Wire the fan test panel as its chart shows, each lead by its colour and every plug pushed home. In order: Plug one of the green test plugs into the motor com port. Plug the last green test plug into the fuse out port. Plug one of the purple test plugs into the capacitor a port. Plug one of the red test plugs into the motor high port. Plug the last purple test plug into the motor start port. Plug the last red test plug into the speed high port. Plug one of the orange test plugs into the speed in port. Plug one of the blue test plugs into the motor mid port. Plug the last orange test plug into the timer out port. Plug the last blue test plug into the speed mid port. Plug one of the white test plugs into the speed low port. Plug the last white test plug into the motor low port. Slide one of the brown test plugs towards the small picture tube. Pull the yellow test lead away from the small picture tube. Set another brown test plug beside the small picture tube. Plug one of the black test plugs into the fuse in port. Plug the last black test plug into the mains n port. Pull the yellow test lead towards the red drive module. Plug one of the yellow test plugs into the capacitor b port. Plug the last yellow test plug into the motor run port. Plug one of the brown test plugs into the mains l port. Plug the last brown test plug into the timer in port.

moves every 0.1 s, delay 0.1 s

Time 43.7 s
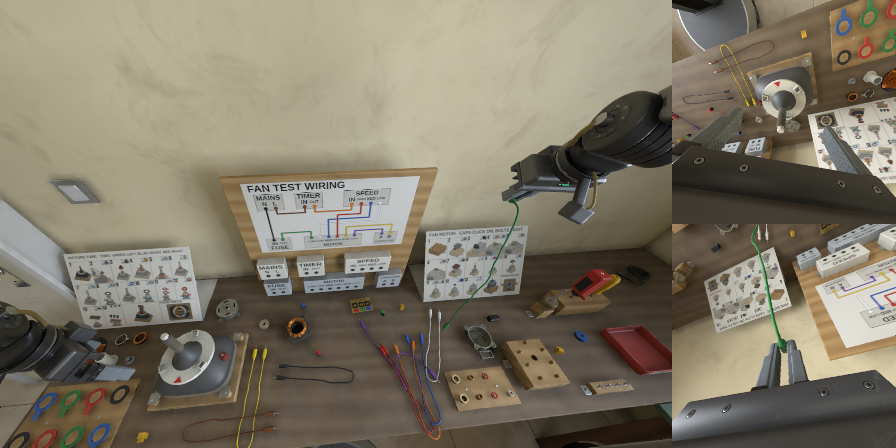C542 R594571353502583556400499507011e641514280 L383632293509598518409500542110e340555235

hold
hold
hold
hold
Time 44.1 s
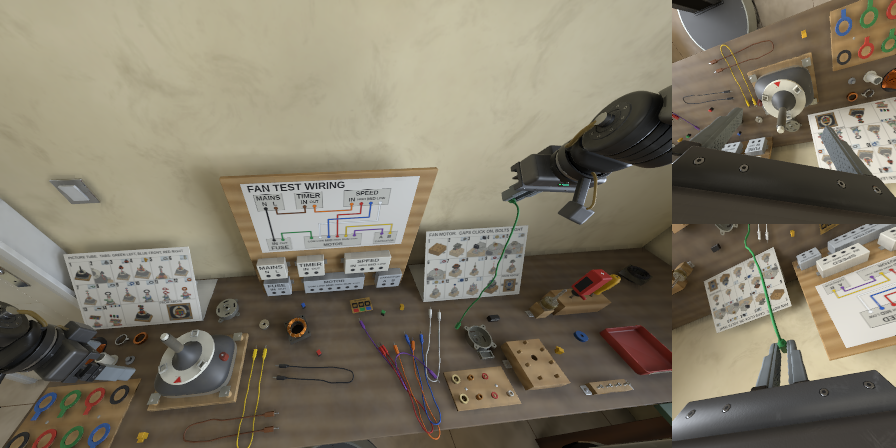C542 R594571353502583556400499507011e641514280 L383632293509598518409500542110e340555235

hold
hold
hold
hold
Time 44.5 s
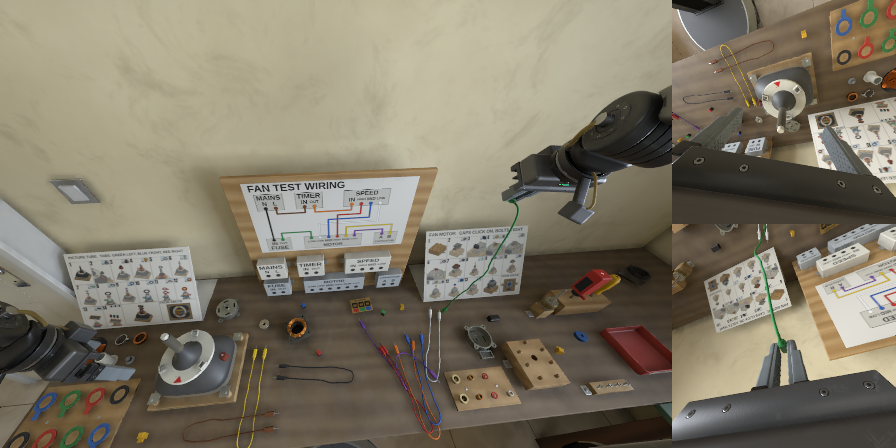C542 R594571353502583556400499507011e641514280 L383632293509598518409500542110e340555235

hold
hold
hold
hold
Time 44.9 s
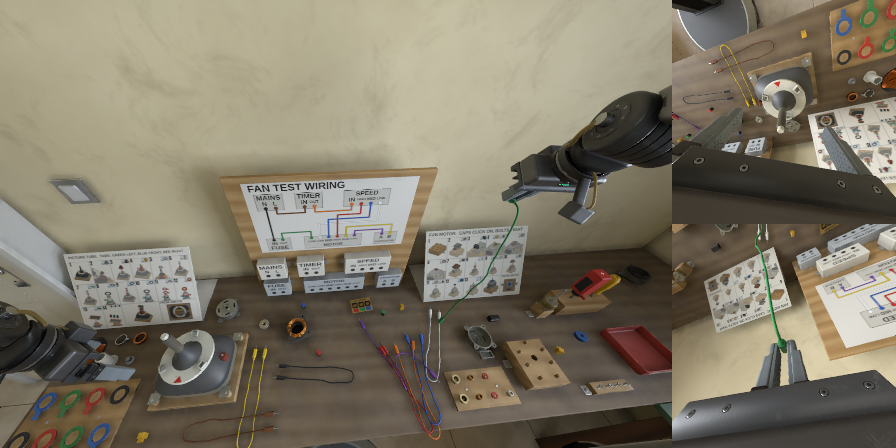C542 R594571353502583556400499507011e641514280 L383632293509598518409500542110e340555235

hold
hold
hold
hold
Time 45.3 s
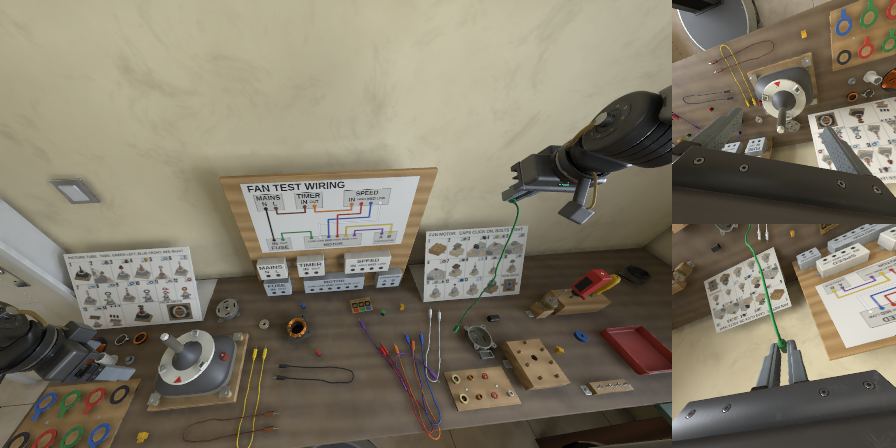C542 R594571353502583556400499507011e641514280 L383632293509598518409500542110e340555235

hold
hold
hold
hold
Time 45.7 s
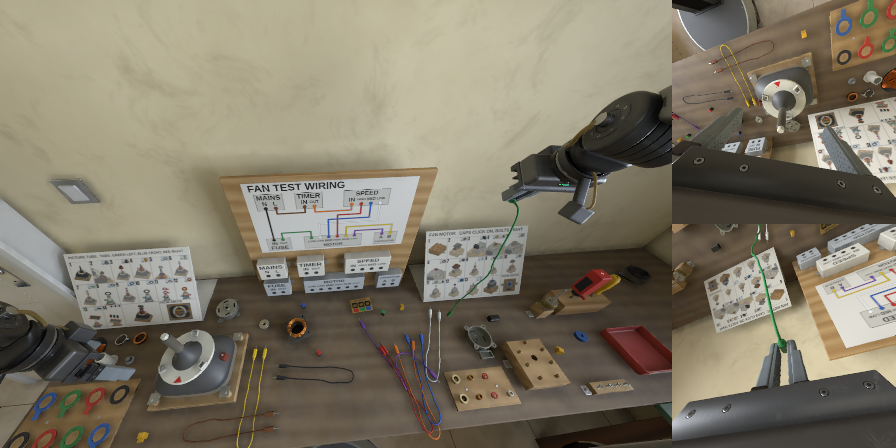C542 R594571353502583556400499507011e641514280 L383632293509598518409500542110e340555235

hold
hold
hold
hold
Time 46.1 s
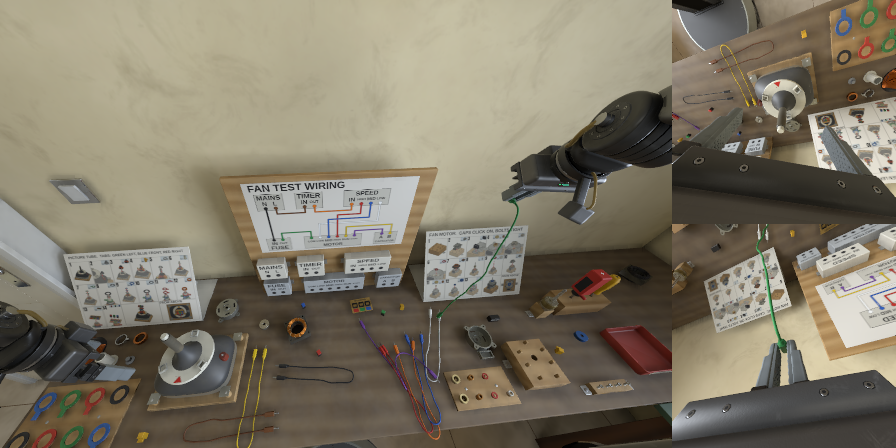C542 R594571353502583556400499507011e641514280 L383632293509598518409500542110e340555235

hold
hold
hold
hold
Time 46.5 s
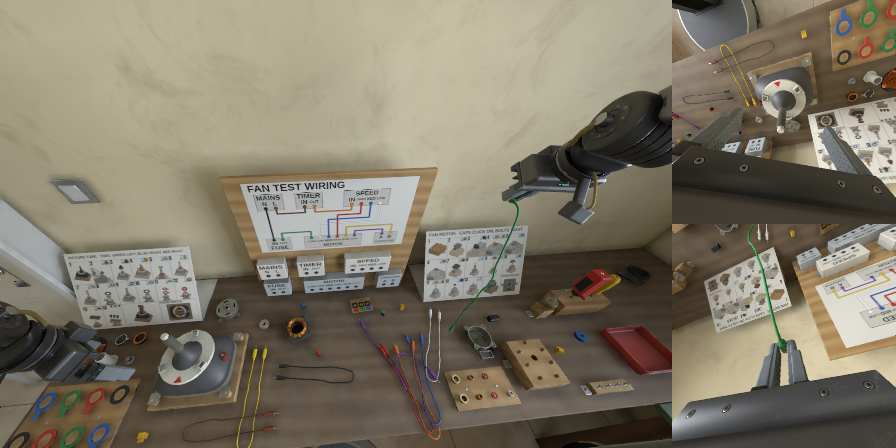C542 R594571353502583556400499507011e641514280 L383632293509598518409500542110e340555235

hold
hold
hold
hold
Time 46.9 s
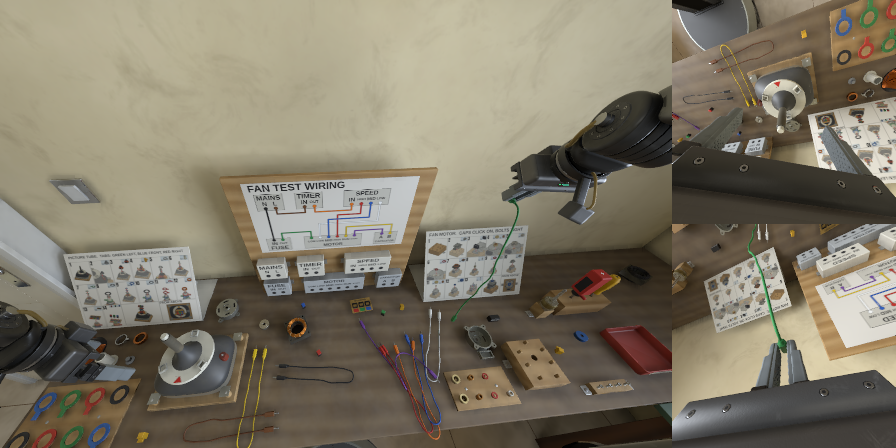C542 R594571353502583556400499507011e641514280 L383632293509598518409500542110e340555235

hold
hold
hold
hold
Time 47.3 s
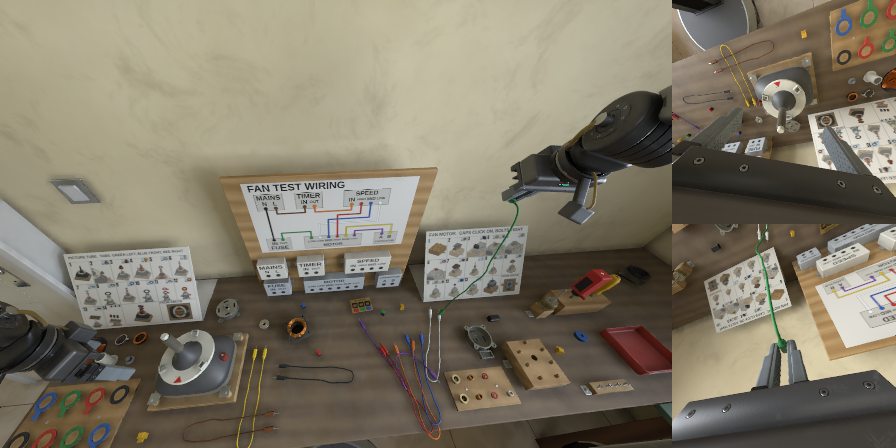C542 R594571353502583556400499507011e641514280 L383632293509598518409500542110e340555235

hold
hold
hold
hold
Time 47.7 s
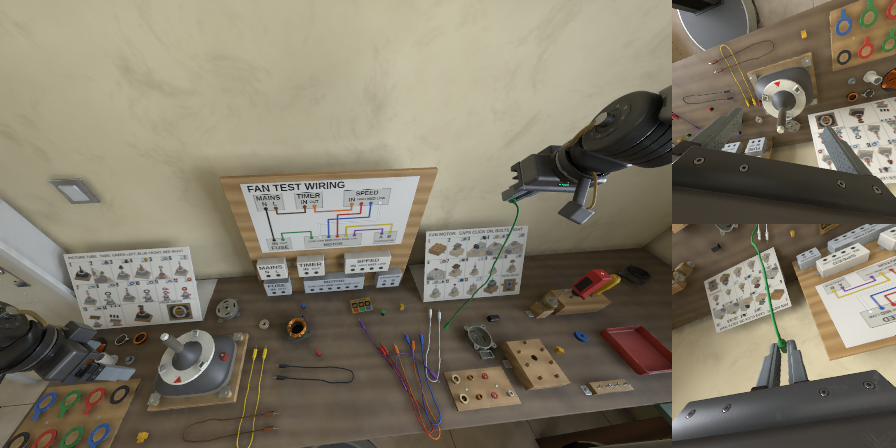C542 R594571353502583556400499507011e641514280 L383632293509598518409500542110e340555235

hold
hold
hold
hold
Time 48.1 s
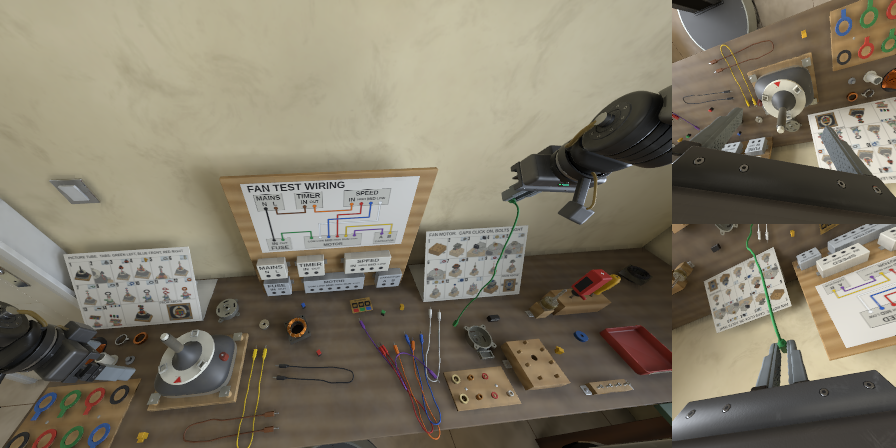C542 R594571353502583556400499507011e641514280 L383632293509598518409500542110e340555235

hold
hold
hold
hold
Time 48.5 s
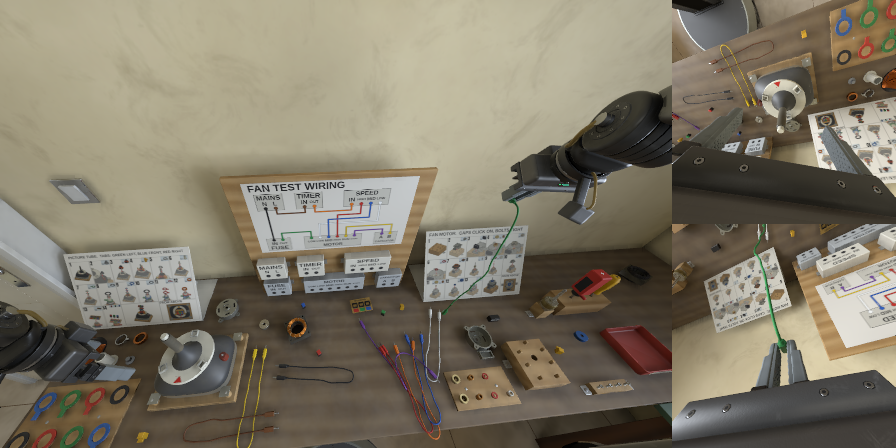C542 R594571353502583556400499507011e641514280 L383632293509598518409500542110e340555235

hold
hold
hold
hold
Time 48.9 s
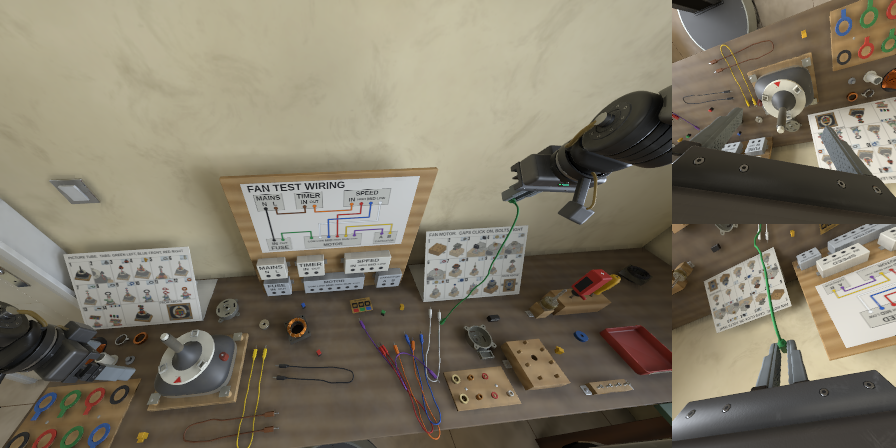C542 R594571353502583556400499507011e641514280 L383632293509598518409500542110e340555235

hold
hold
hold
hold
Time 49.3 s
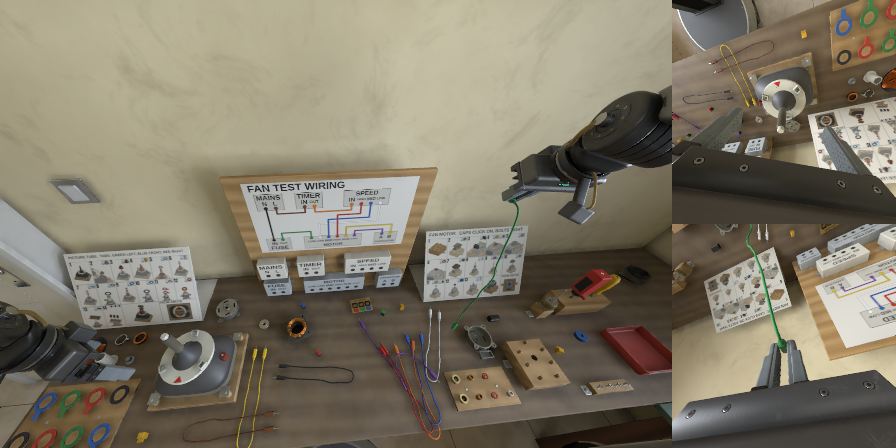C542 R594571353502583556400499507011e641514280 L383632293509598518409500542110e340555235

hold
hold
hold
hold
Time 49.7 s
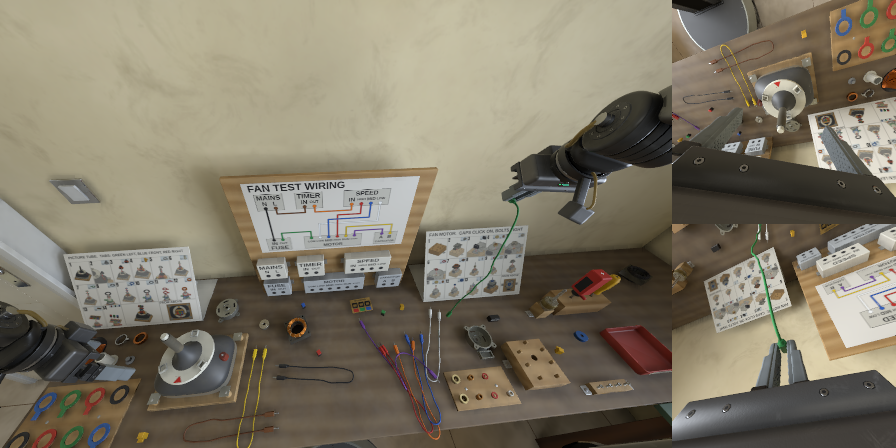C542 R594571353502583556400499507011e641514280 L383632293509598518409500542110e340555235

hold
hold
hold
hold
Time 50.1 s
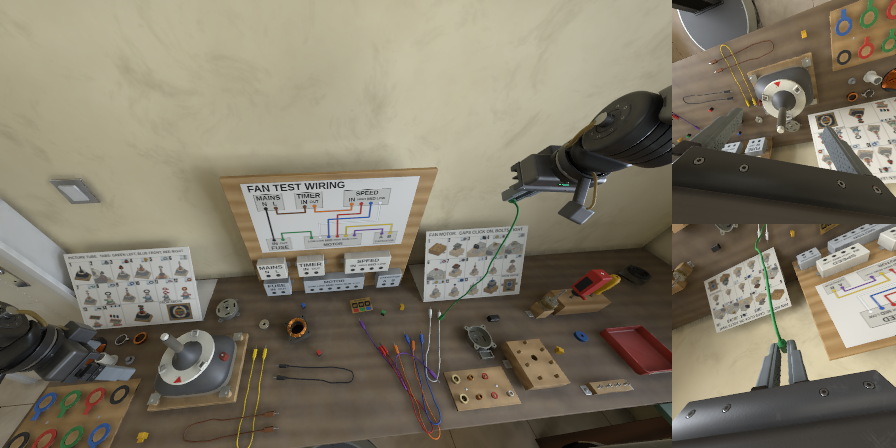C542 R594571353502583556400499507011e641514280 L383632293509598518409500542110e340555235

hold
hold
hold
hold
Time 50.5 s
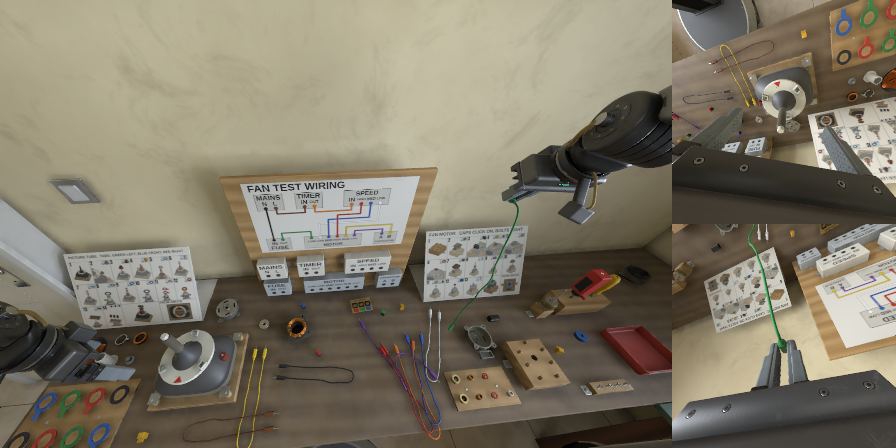C542 R594571353502583556400499507011e641514280 L383632293509598518409500542110e340555235

hold
hold
hold
hold
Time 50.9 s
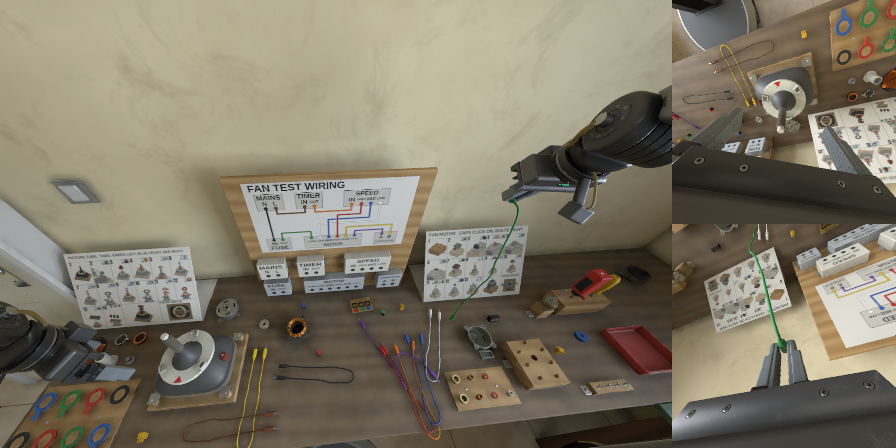C542 R594571353502583556400499507011e641514280 L383632293509598518409500542110e340555235

hold
hold
hold
hold
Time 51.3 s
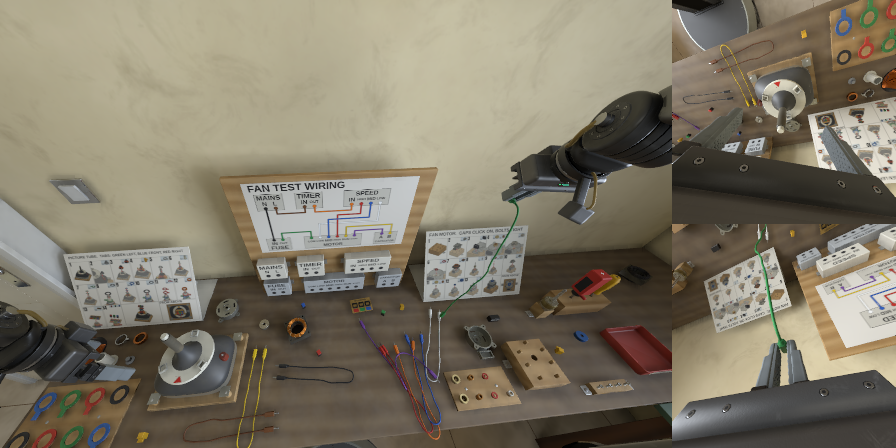C542 R594571353502583556400499507011e641514280 L383632293509598518409500542110e340555235

hold
hold
hold
hold
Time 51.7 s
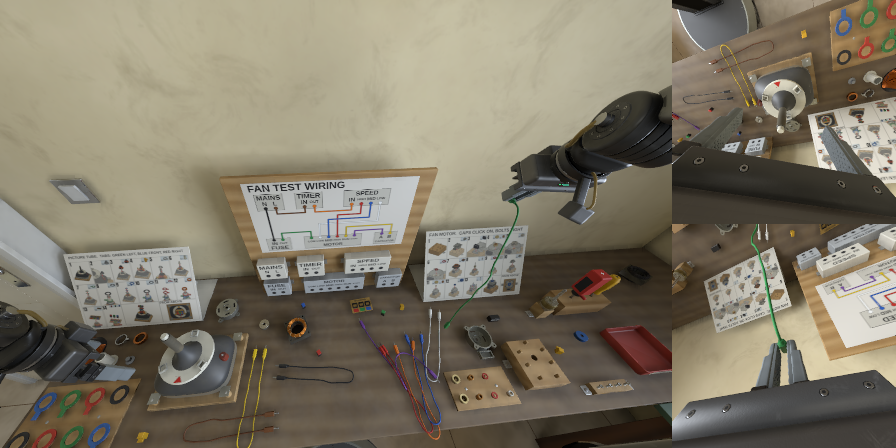C542 R594571353502583556400499507011e641514280 L383632293509598518409500542110e340555235

hold
hold
hold
hold
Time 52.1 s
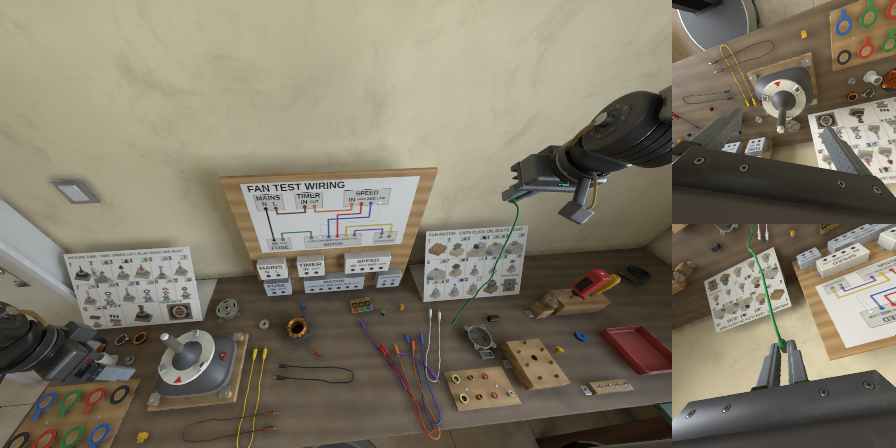C542 R594571353502583556400499507011e641514280 L383632293509598518409500542110e340555235

hold
hold
hold
hold
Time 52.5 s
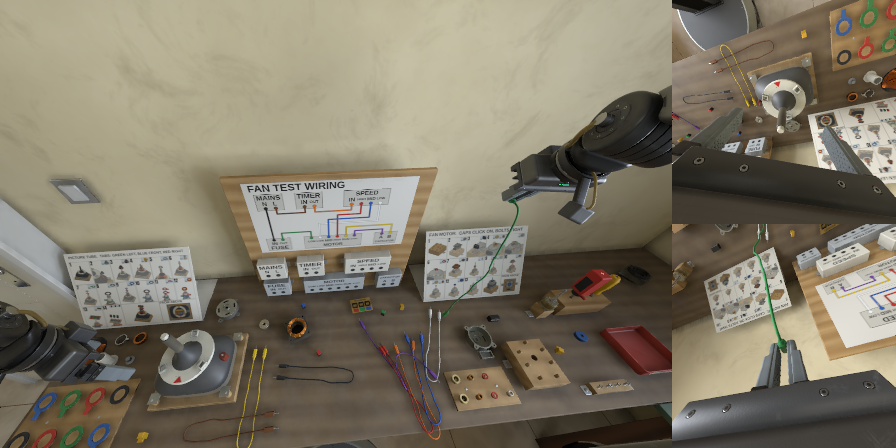C542 R594571353502583556400499507011e641514280 L383632293509598518409500542110e340555235

hold
hold
hold
hold
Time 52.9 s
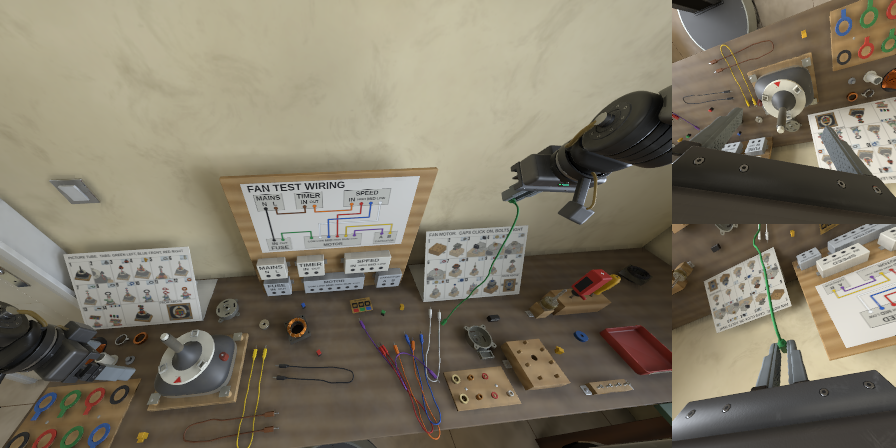C542 R594571353502583556400499507011e641514280 L383632293509598518409500542110e340555235

hold
hold
hold
hold
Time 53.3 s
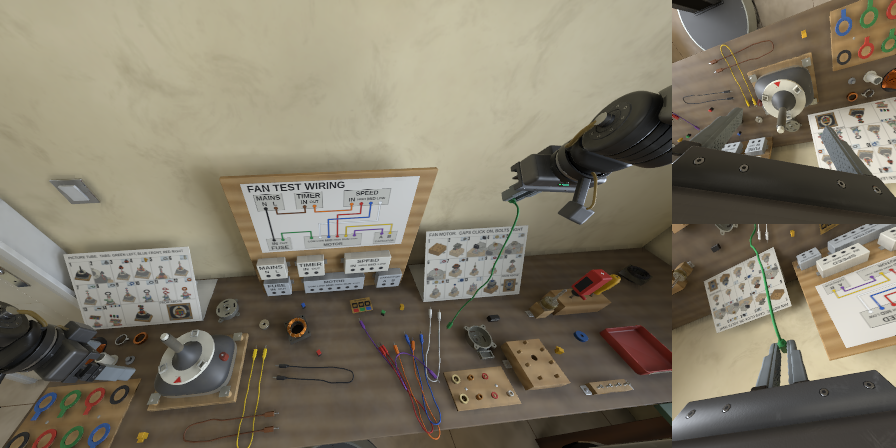C542 R594571353502583556400499507011e641514280 L383632293509598518409500542110e340555235

hold
hold
hold
hold
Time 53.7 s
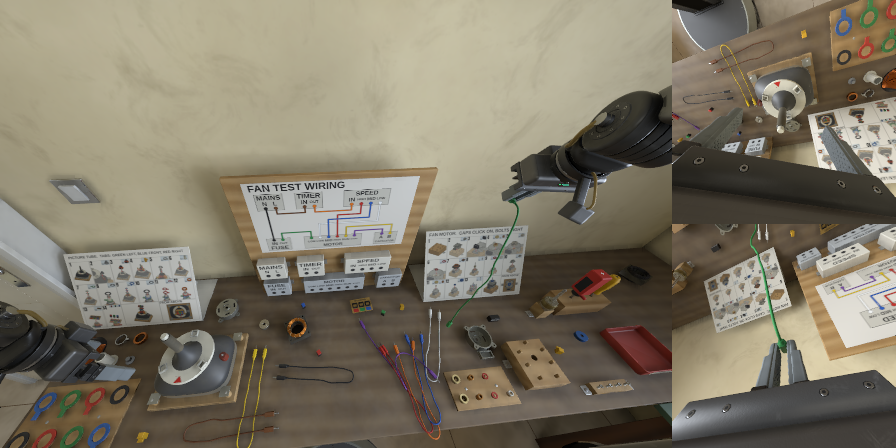C542 R594571353502583556400499507011e641514280 L383632293509598518409500542110e340555235

hold
hold
hold
hold
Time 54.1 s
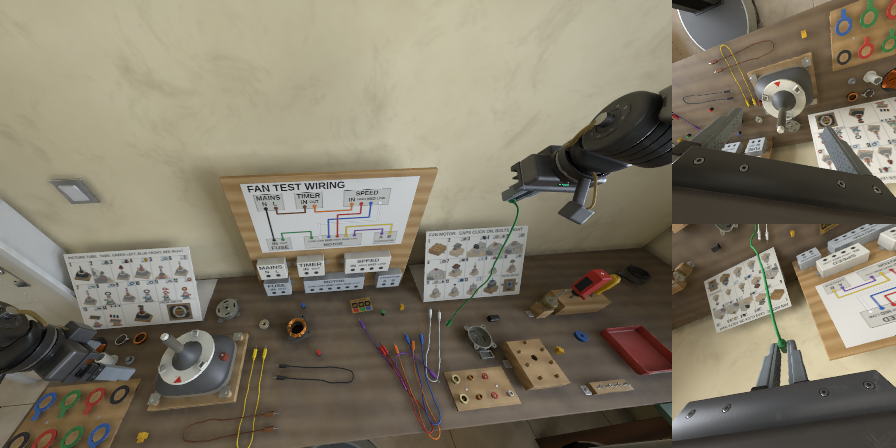C542 R594571353502583556400499507011e641514280 L383632293509598518409500542110e340555235

hold
hold
hold
hold
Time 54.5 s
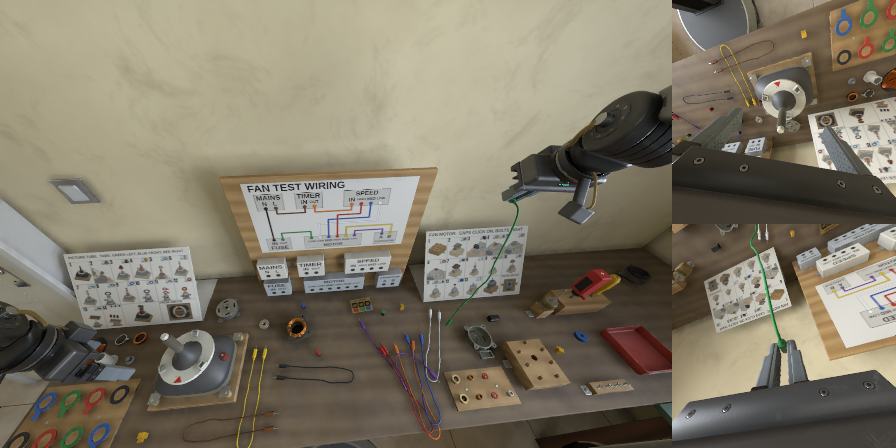C542 R594571353502583556400499507011e641514280 L383632293509598518409500542110e340555235

hold
hold
hold
hold
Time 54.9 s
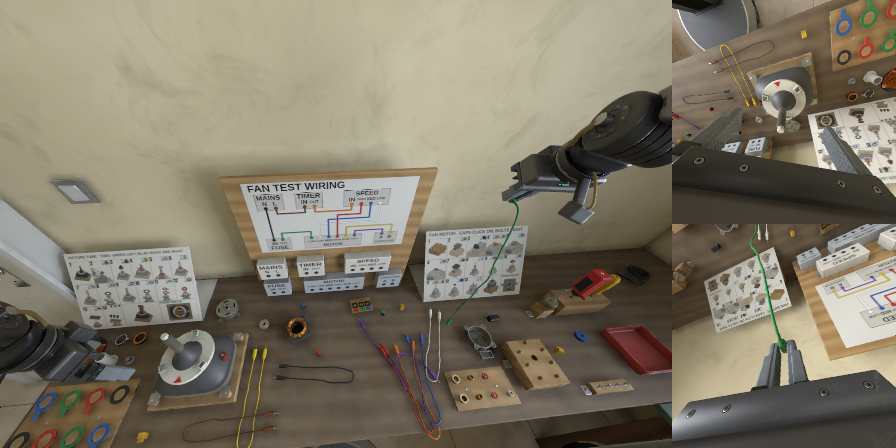C542 R594571353502583556400499507011e641514280 L383632293509598518409500542110e340555235

R492500497499497499500
R483500493497493499500
R469501488494488498500
R457502483492484497500
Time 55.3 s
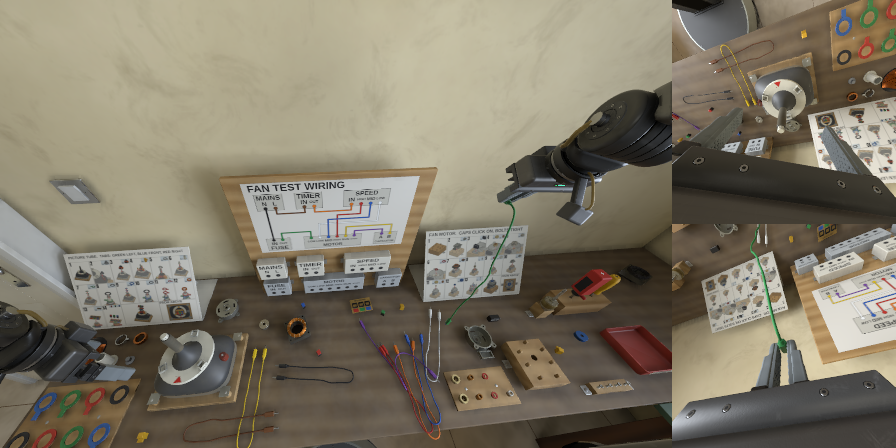C542 R590571351500584553400500500011e640513281 L383632293509598518409500542110e340555235

R447503479491481497500e476478516
R442503477491479498500e474478517
R440503476491479499500e471480519
R440505475491480500500e468482521
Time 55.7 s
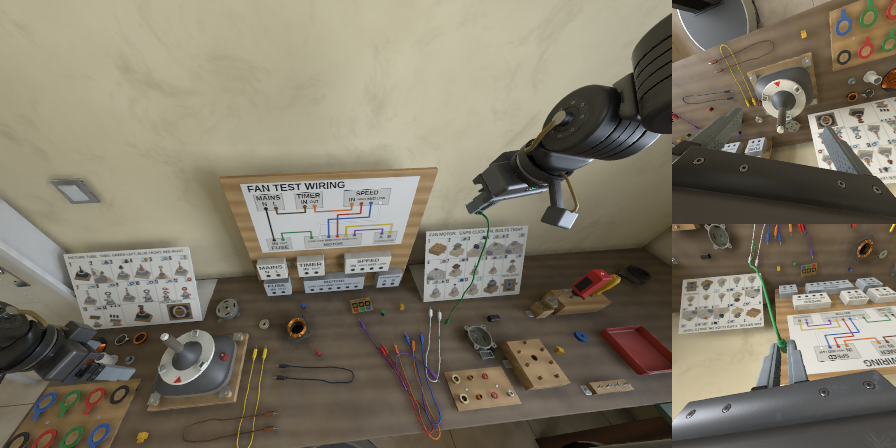C542 R568572343491590542404502473011e631505287 L383632293509598518409500542110e340555235

R440506475491482500500e465484523
R439507475491482501500e462486524
R438508475491483502500
R437509475491485502500
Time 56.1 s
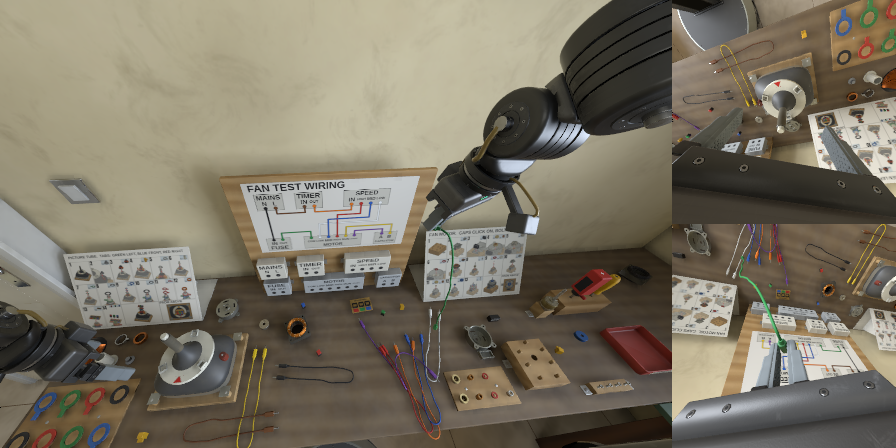C542 R544575333482595527414498450011e616497296 L383632293509598518409500542110e340555235

R438510475491487503500
R438512475492488504500e454499526
R439513475492489505500e455502524
R439515475492490506500e455507525
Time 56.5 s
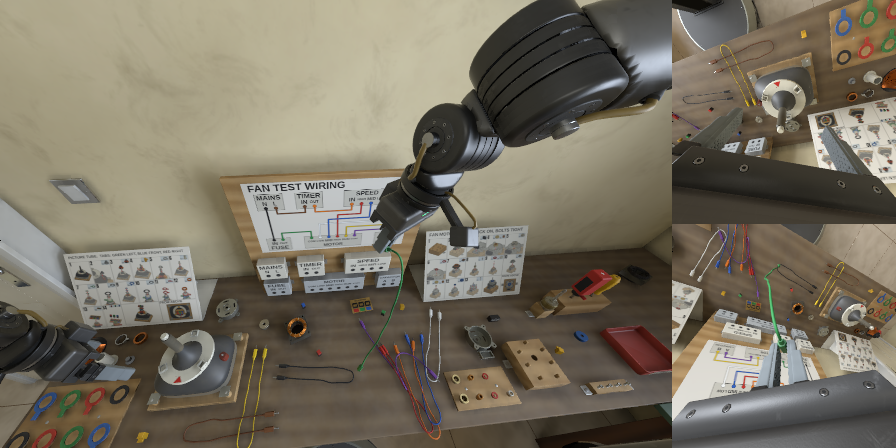C542 R518579323475596512424489436011e598495307 L383632293509598518409500542110e340555235

R438517475493491508500
R439519477494493510500
R440522478496494513500
R441525479496496515500e463531525
